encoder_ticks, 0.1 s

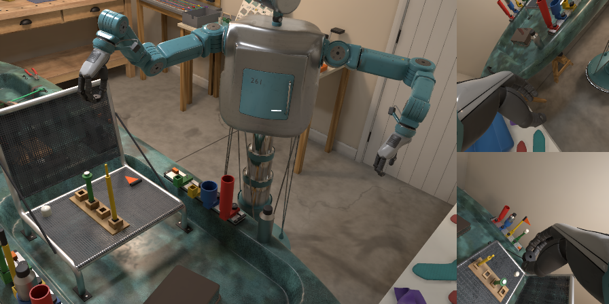R joints 81 37 -19 63 27 -100 13, 593 -466 466, 1 -1 -100, 93 -37 1, 20, tips 15 28 125, 24 63 125, 6 64 124. L joints 28 87 -30 104 95 -69 -26, 364 459 245, -24 20 -95, -73 61 31, 40, tips 15 -19 124, 24 -74 125, 6 -74 126. Torso joints 463. Base. Camera 1652 123 1066, -82 -14 -55, -21 98 6
2967,2465,1827,2769,2356,909,2198,20,15,28,125,24,63,125,6,64,124,2364,3040,1707,3231,3126,1259,1750,40,15,-19,124,24,-74,125,6,-74,126,463,0,0,2048

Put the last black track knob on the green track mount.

2817,2508,1894,2963,2444,869,2194,6,17,38,122,23,57,123,7,59,123,2364,3041,1707,3231,3126,1259,1750,40,16,-20,124,24,-74,125,6,-73,125,463,0,0,2048
